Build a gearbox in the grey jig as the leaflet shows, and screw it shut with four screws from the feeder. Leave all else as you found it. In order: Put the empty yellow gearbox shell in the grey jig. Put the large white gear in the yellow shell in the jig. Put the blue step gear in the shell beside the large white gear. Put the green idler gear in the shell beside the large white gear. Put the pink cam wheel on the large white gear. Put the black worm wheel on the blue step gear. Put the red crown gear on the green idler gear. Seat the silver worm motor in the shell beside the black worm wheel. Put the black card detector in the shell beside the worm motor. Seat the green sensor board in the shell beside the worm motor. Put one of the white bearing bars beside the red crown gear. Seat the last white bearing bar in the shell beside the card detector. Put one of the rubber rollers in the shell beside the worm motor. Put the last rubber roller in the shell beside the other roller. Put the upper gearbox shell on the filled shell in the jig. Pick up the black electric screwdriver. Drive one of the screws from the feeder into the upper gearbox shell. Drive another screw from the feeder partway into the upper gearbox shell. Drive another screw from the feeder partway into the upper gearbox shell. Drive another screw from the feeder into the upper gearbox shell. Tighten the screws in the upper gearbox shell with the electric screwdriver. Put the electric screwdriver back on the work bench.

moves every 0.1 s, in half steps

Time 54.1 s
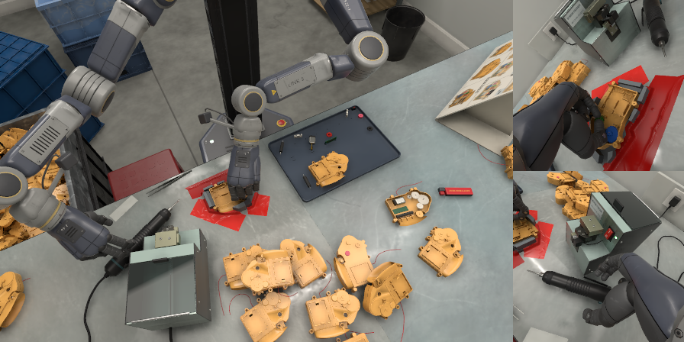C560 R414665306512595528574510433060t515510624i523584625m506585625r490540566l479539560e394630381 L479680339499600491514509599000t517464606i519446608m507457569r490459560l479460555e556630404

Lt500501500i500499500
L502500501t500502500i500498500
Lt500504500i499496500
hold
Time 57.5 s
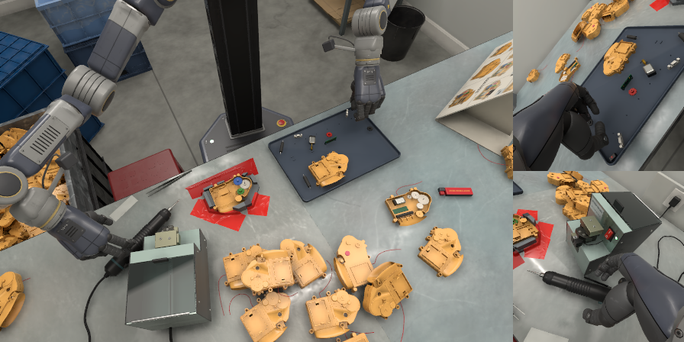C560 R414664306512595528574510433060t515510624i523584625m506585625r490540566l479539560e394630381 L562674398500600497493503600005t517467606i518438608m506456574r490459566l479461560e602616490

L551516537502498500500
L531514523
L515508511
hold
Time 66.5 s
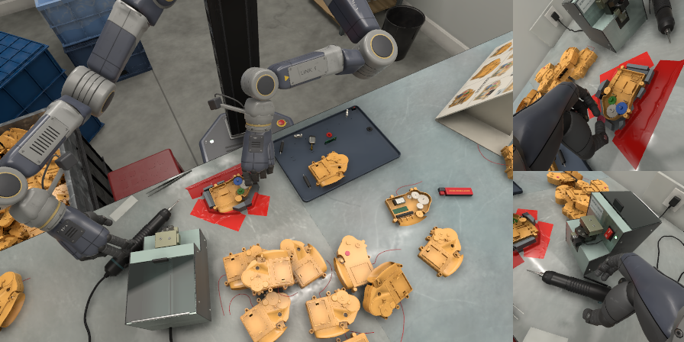C560 R414665306512595528574510433060t515510624i523584625m506585625r490540566l479539560e394630381 L486675347500600499510501599003t518466606i519443608m506455564r490458558l478459553e561631407

L478514485498506500500
L493510496
hold
hold
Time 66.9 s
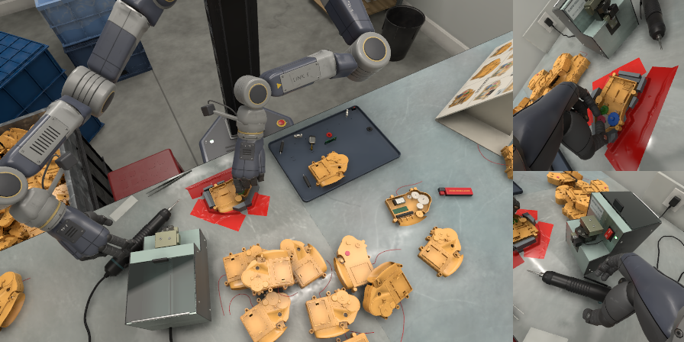C560 R414665306512595528574510433060t515510624i523584625m506585625r490540566l479539560e394630381 L482677345500600499513501599003t518466606i519443608m506455564r490458558l478459553e558632406

hold
hold
L506500499499500502500
L508502498497500505500
hold
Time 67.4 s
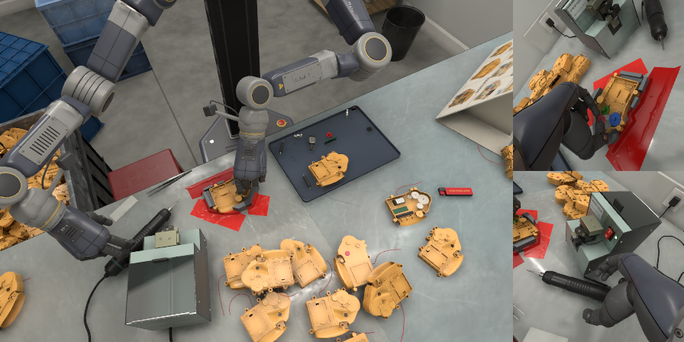C560 R414665306512595528574510433060t515510624i523584625m506585625r490540566l479539560e394630381 L483678344498600497513503599003t518466606i519443608m506455564r490458558l478459553e559633407

L502500501
L502504501
L500506502
L500504502
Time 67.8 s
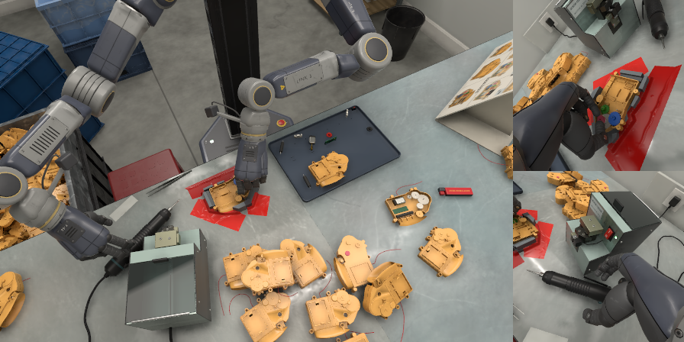C560 R414665306512595528574510433060t515510624i523584625m506585625r490540566l479539560e394630381 L483679344498600497513503599003t518466606i519443608m506455564r490458558l478459553e559633407

hold
hold
L500500502
L502502501i500502499
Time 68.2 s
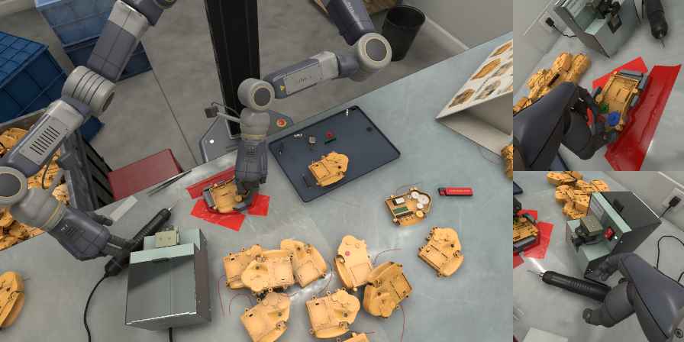C560 R414665306512595528574510433060t515510624i523584625m506585625r490540566l479539560e394630381 L483679344498600497513503599003t518466606i519443608m506455564r490458558l478459553e559633407

Lt500499500i500501500
Lt500501500i500499500
Lt500503500i500498500
Lt500504500i500496500
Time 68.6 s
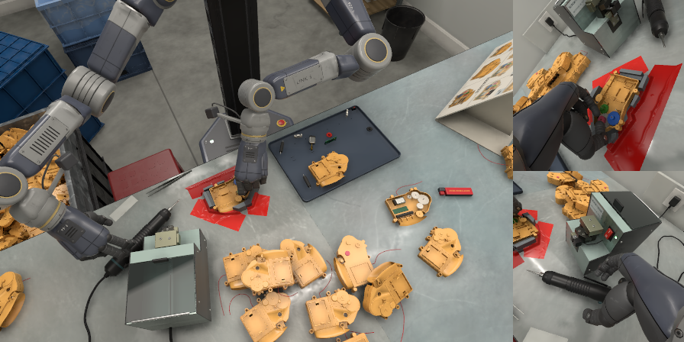C560 R414665306512595528574510433060t515510624i523584625m506585625r490540566l479539560e394630381 L483680344498600497513503599004t518467606i519442608m506455564r490458558l478459553e559633407

Lt500502500i500496500m500501504r500501503l500501502
Li499497500m500500506r500501504l500501504
Lm500500506l500501503
Lm500500506r500500504
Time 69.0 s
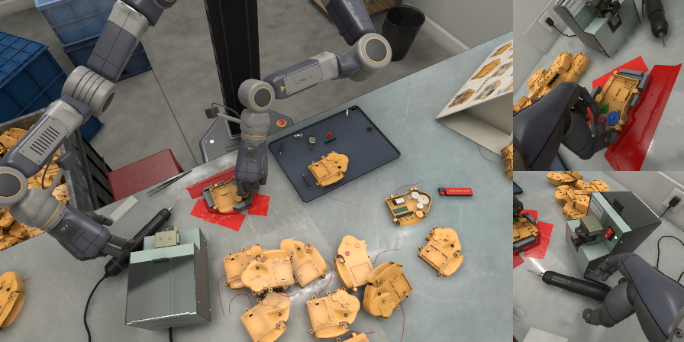C560 R414665306512595528574510433060t515510624i523584625m506585625r490540566l479539560e394630381 L483679344498600497513503599008t518469606i518438608m506456569r490459562l478460556e559633407

Lm500501504l500500502
Lm500501503
Lr500500502
Ll501500502
L501498504
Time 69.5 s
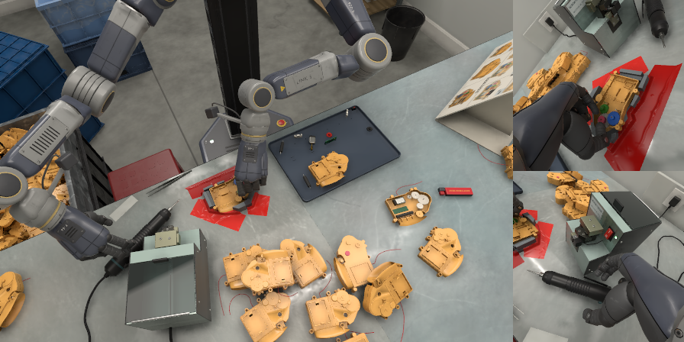C560 R414665306512595528574510433060t515510624i523584625m506585625r490540566l479539560e394630381 L483679344498600497513503599007t518469606i518438608m507457574r490459565l478460558e559633407

L501490504r500501501
L503480503
L515472509500498500500
L532468519500496500500t500501500i500498500e527490508
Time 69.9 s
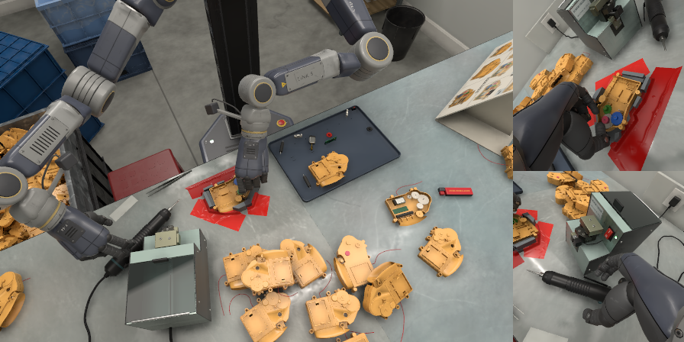C560 R414665306512595528574510433060t515510624i523584625m506585625r490540566l479539560e394630381 L485676345498600497512503599007t518469606i518438608m507457574r490460566l479460559e560632407

L560476532500490500500e547496523
L583488543500486500500e562508542
L593496549502486500500e568516555
L593500551502486500500e565516562
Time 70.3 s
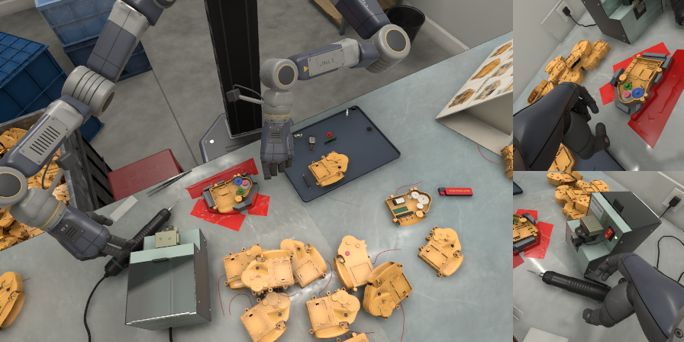C560 R414665306512595528574510433060t515510624i523584625m506585625r490540566l479539560e394630381 L501672353498600497503503600009t518470606i518436608m507457574r490460566l479460559e573634416

L595500550502484500500e563514569
L595500550502484500500e558512574
L595500550501486498500e555508579
L595500550501486498500e550504584
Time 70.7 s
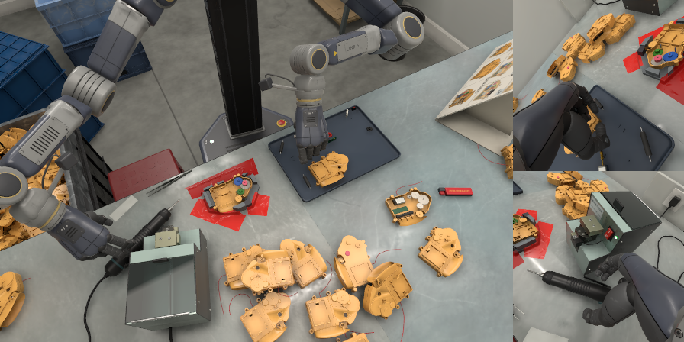C560 R414665306512595528574510433060t515510624i523584625m506585625r490540566l479539560e394630381 L522672364499600497492503600009t518470606i518436608m507457574r490460566l479460559e587637433

L595500550502484500500e545500590
L593500551500484500500e540498593
L593500551500486498500e533494597
L595500550501486498500e525490599
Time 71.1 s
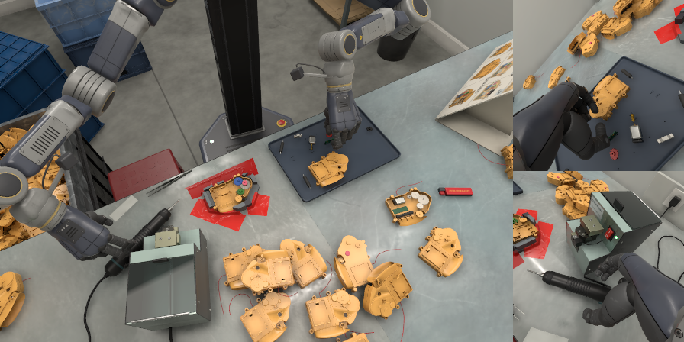C560 R414665306512595528574510433060t515510624i523584625m506585625r490540566l479539560e394630381 L543673375500600497480503598009t518470606i518436608m507457574r490460566l479460559e596636455

L595500550502484500500e519484600
L595502548502484500500e511484598
L588508546502488500500e503484594
L579514542502490500500e496484583
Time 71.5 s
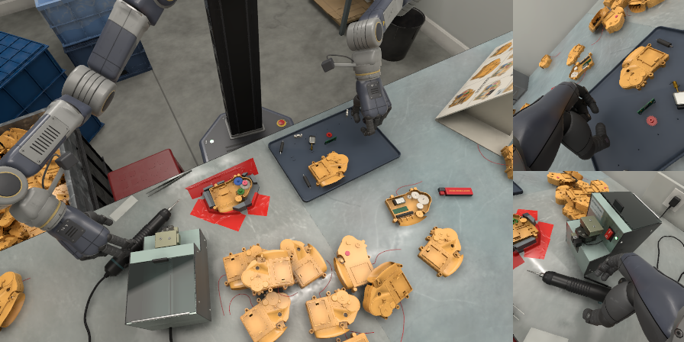C560 R414665306512595528574510433060t515510624i523584625m506585625r490540566l479539560e394630381 L564673386500600498469502595009t518470606i518436608m507457574r490460566l479460559e598633478

L557516531e494488559
L534514518500496500500e494494534
L515508509
L505502503
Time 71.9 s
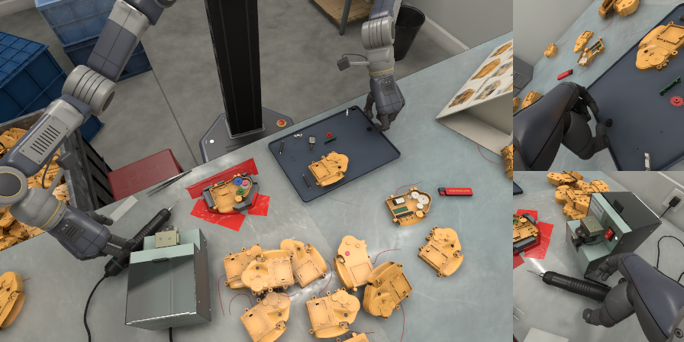C560 R414664306512595528574510433060t515510624i523584625m506585625r490540566l479539560e394629381 L573676390500600498466501594009t518470606i518436608m507457574r490460566l479460559e597631488

hold
hold
L496510501
L494522500
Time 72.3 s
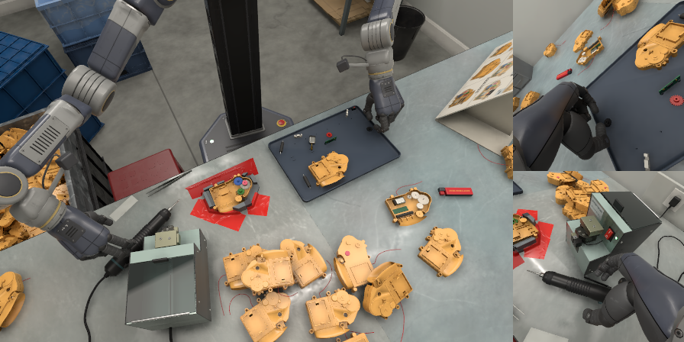C560 R414665306512595528574510433060t515510624i523584625m506585625r490540566l479539560e394630381 L572678390500600499466501594009t518470606i518436608m507457574r490460566l479460559e597632488

L496528501
L499528502
L500522502
L500514502
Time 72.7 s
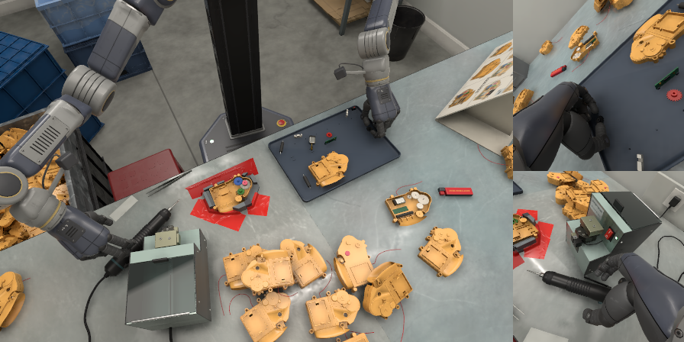C560 R414665306512595528574510433060t515510624i523584625m506585625r490540566l479539560e394630381 L572684390500600499466501594009t518470606i518436608m507457574r490460566l479460559e595635488

L500506502
hold
hold
Lt499496500i500504500
Lt499495500i500505500
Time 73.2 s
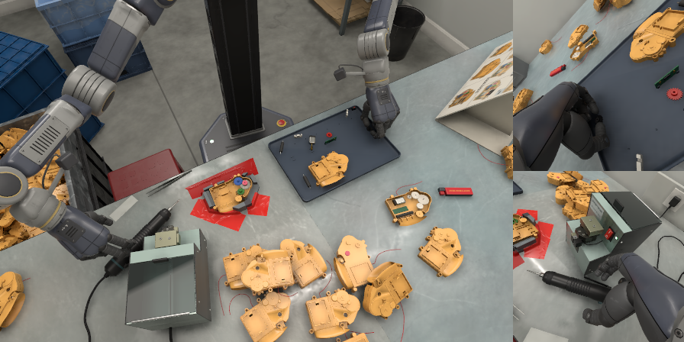C560 R414665306512595528574510433060t515510624i523584625m506585625r490540566l479539560e394630381 L572684390500600499466501594006t518468606i518437608m507457574r490460566l479460559e595635488

Lt500496500
Lt500498500i500505500
Lt500499500i500505500
Lt500499500i500503500
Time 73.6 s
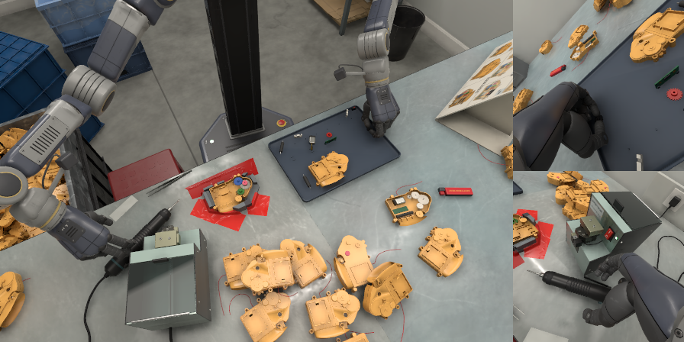C560 R414665306512595528574510433060t515510624i523584625m506585625r490540566l479539560e394630381 L572684390500600498466502594002t517466607i518442609m507457574r490460566l479460559e595635488

Lt500501499i500502498
Lt501498498i501503497m500500497r500500497l500500498
hold
Lt501496498i501503499m500500497r500500497l500500497
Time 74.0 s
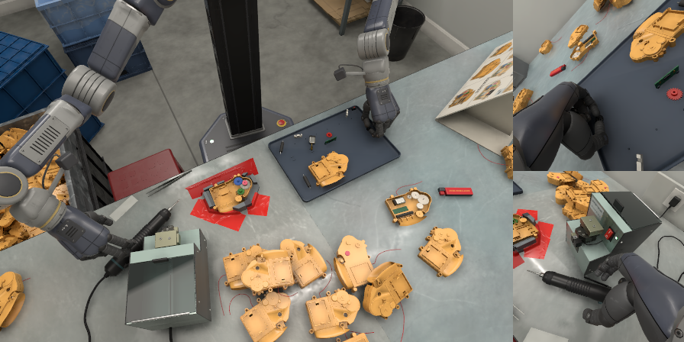C560 R414665306512595528574510433060t515510624i523584625m506585625r490540566l479539560e394630381 L572684390500600499466501594002t518466606i519442607m507457571r491460564l479460557e595635488

Lm500500497r500500497
Li500504499m500500497r500500497l501500498
Lm500500497r500500497l501499498
hold
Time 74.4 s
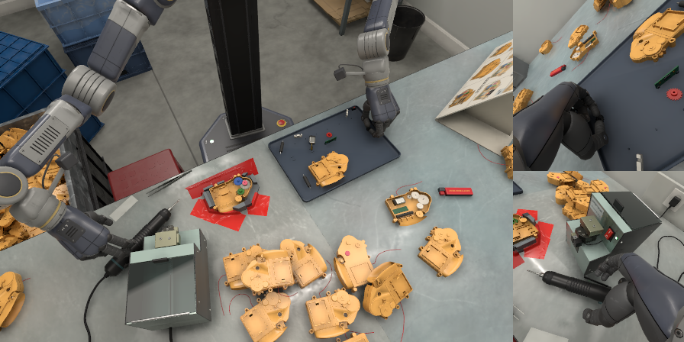C560 R414665306512595528574510433060t515510624i523584625m506585625r490540566l479539560e394630381 L572684390500600499466502594002t518466606i518442608m507457568r491460560l479460555e595635488

L500494502t500497499m500500497r499499498l500500498
L500484500
L496470499500502498500m500499498r500499498l500499498
L487460497
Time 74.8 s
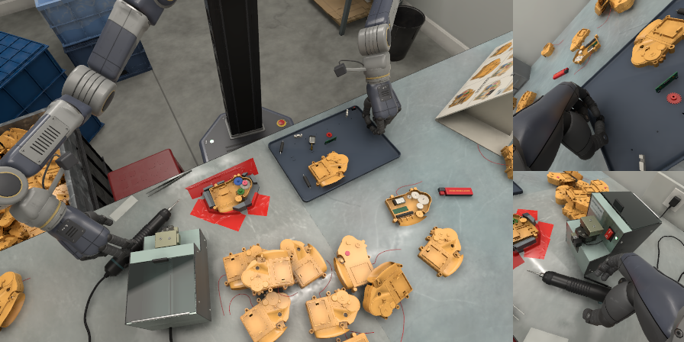C560 R414665306512595528574510433060t515510624i523584625m506585625r490540566l479539560e394630381 L571680389501600498467502594002t518466606i518443608m507456565r490459558l479459553e596634487

L464460487500506500500e516492457
L439468472500510500500t500496498r499499499e515500430
L418482463500512500500e506512410
L407496460500512500500e495520398
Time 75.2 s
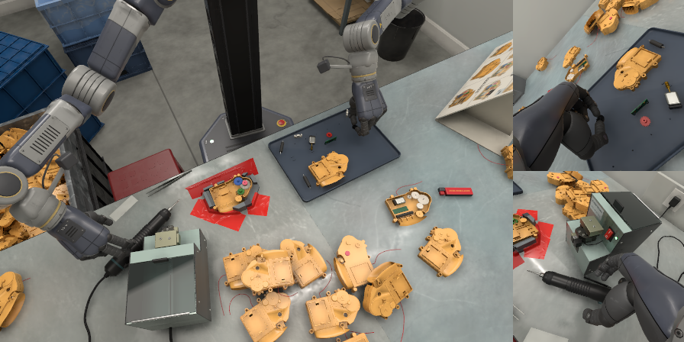C560 R414664306512595528574510433060t515510624i523584625m506585625r490540566l479539560e394629381 L556674383501600498474502597002t518466606i518443608m507456565r490459557l479459552e598634474

L405500458500512500500e486522394
L402498457500514500500e479518392
L402498457498514500500e469512394
L403500459498514500500e462508398
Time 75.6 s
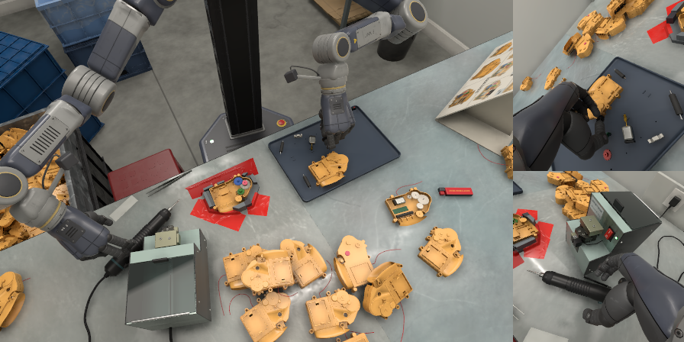C560 R414665306512595528574510433060t515510624i523584625m506585625r490540566l479539560e394630381 L535674373501600498484502599002t518466606i518443608m507456565r490459557l479459552e593638450

L403498459500514500500e457504402
L405498458500514500500e450500408
L405498458498514500500e445496415
L403498459499514502500e441492420
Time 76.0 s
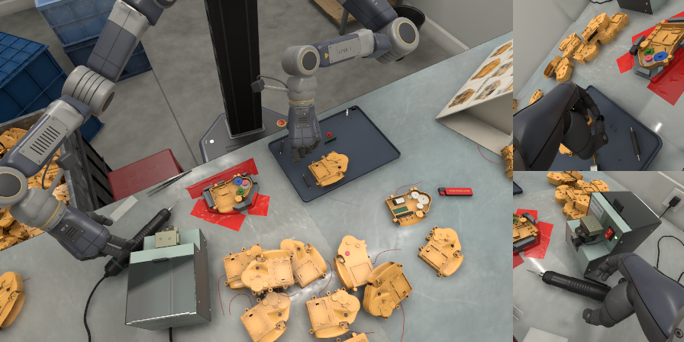C560 R414665306512595528574510433060t515510624i523584625m506585625r490540566l479539560e394630381 L513674363501600499495501600002t518466606i518443608m507456565r490459557l479459552e582638428

L403498459499514502500e436490426
L405498458498514500500e431486431
L405498458498514500500e428484438
L405498460498514500500e426482444
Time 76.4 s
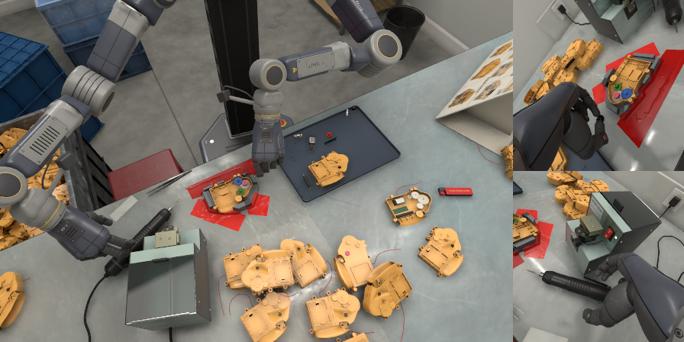C560 R414665306512595528574510433060t515510624i523584625m506585625r490540566l479539560e394630381 L491674353500600499505501600002t518466606i518443608m507456565r490459557l479459552e567635412

L412500461498514500500e430482454
L421504464499512502500e435486465
L445510477499508502500e453494479
L472516488
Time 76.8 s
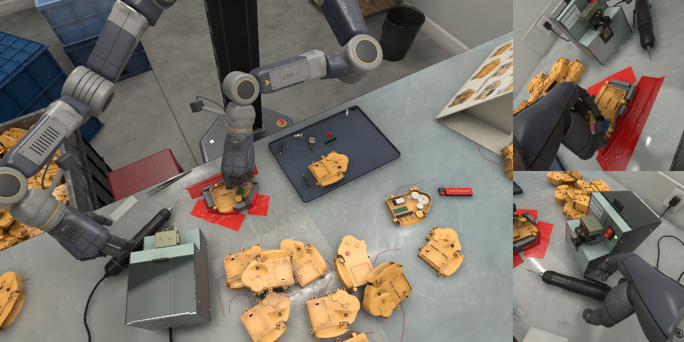C560 R414665306512595528574510433060t515510624i523584625m506585625r490540566l479539560e394630381 L476676346500600499513501599002t518466606i518443608m507456565r490459557l479459552e553632404

L491510496498502500500
hold
L503500503500500500500
hold
hold
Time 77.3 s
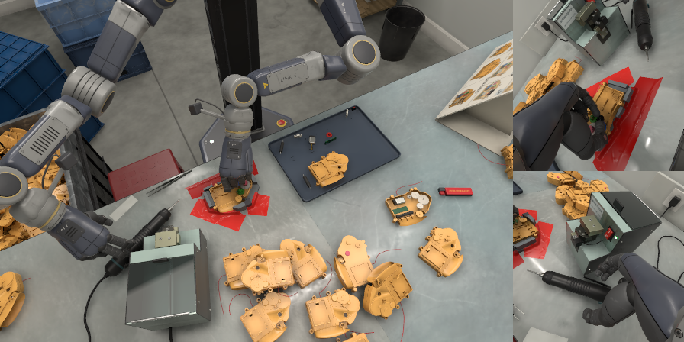C560 R414665306512595528574510433060t515510624i523584625m506585625r490540566l479539560e394630381 L475677346500600499513501599002t518466606i518443608m507456565r490459557l479459552e552632404

L502498501499500502500
L502500500
L502502500499500504500
L502502501
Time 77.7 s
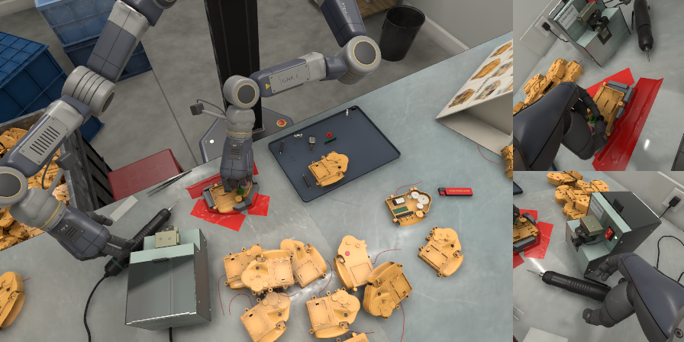C560 R414665306512595528574510433060t515510624i523584625m506585625r490540566l479539560e394630381 L475677345497600498513502599002t518466606i518443608m507456565r490459557l479459552e552633405

L502500501499500502500
L502500501
L502504501
L500508502
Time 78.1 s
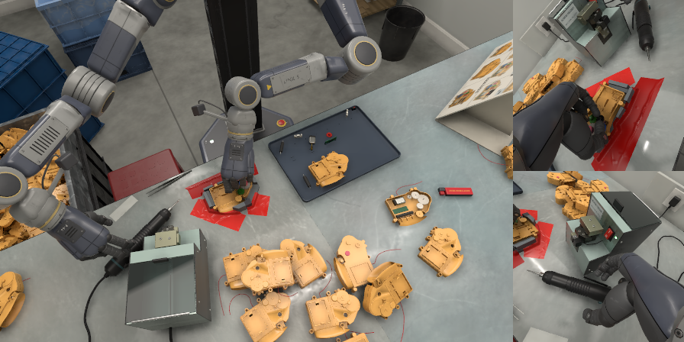C560 R414665306512595528574510433060t515510624i523584625m506585625r490540566l479539560e394630381 L475678345497600498513503599002t518466606i518443608m507456565r490459557l479459552e553634405

L501506504
hold
hold
hold
L500502502
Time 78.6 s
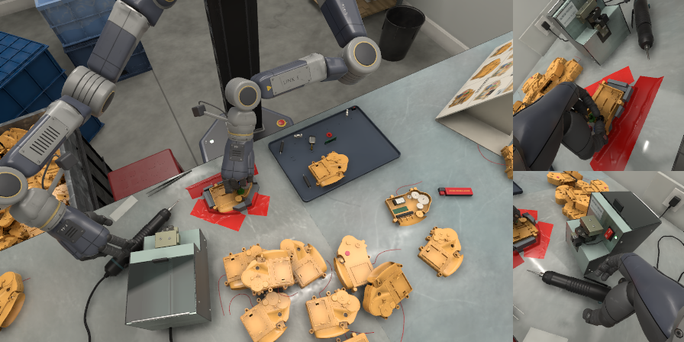C560 R414665306512595528574510433060t515510624i523584625m506585625r490540566l479539560e394630381 L475679345497600498513503599002t518466606i518443608m507456565r490459557l479459552e553634405

L500506502t501497499r500499500
Lt500499500i500501500r500499500
Lt500501500i500499500r500501500
Lt500502500i500497500r500501500
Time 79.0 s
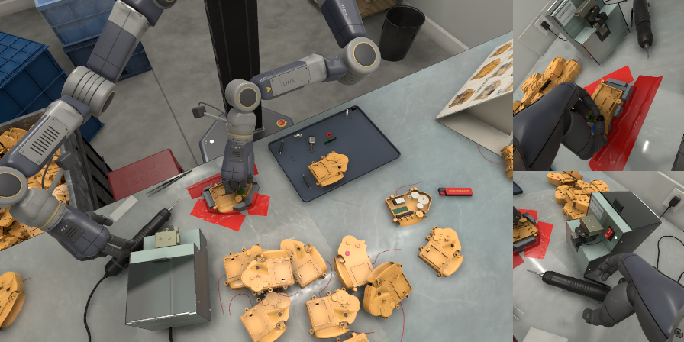C560 R414665306512595528574510433060t515510624i523584625m506585625r490540566l479539560e394630381 L475680345497600498513503599003t518466606i518442608m507456565r490459558l479459552e553635406

Lt500504500i500496500
Lt500502500i499495500m500501503r500500502l500501502
Lm500500506r500502503l501502503
Lm500500506r500501506l501503503
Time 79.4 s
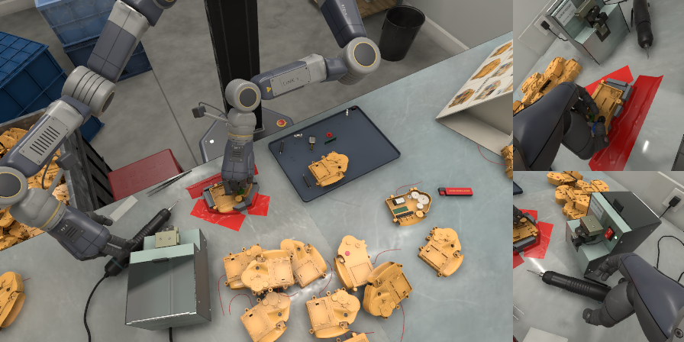C560 R414665306512595528574510433060t515510624i523584625m506585625r490540566l479539560e394630381 L475680345497600498513503599007t518469606i518437608m507456569r490460560l479460554e553635406

Lm500500506l501502503
hold
Lr500500502l500500502
Lr500500502
Ll500500502
hold
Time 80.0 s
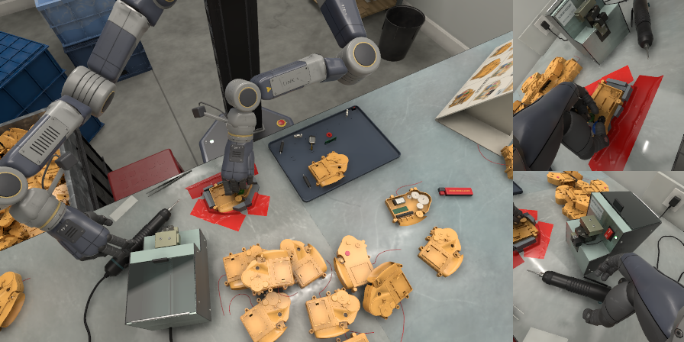C560 R414665306512595528574510433060t515510624i523584625m506585625r490540566l479539560e394630381 L475680345497600498513503599007t518469606i518437608m507457573r490460565l479462558e553635406

L500490502m500500501
L503482503500502500500l500499501
L510472508500504500500
L522466513500508500500t500501500i500499499
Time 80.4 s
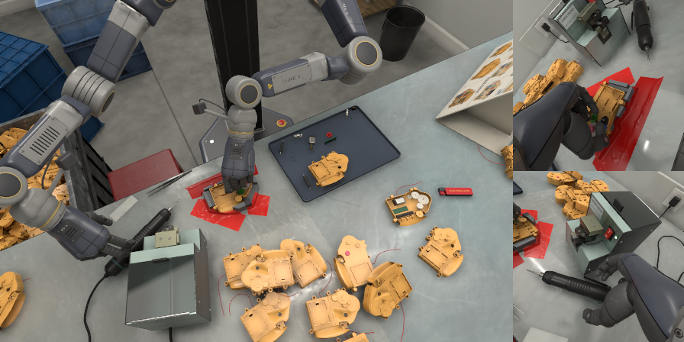C560 R414665306512595528574510433060t515510624i523584625m506585625r490540566l479539560e394630381 L476676346497600498515503599007t518469606i518437608m507457574r490460566l478461559e554634405

L544472528500516500500e554492517
L566484541500524500500t500501500e580498538
L580494548500530500500e590506555
L583498551500532500500e589506566
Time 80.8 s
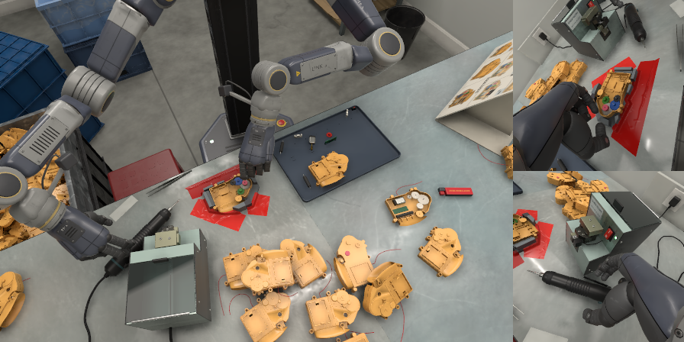C560 R414665306512595528574510433060t515510624i523584625m506585625r490540566l479539560e394630381 L489672353497600498531503595009t518470606i518436607m507457574r490460566l478461560e570633414

L584500553501532498500e584500572
L584500553501532498500e579494575
L584500553502532500500e572490581
L583500551502532500500e567484584
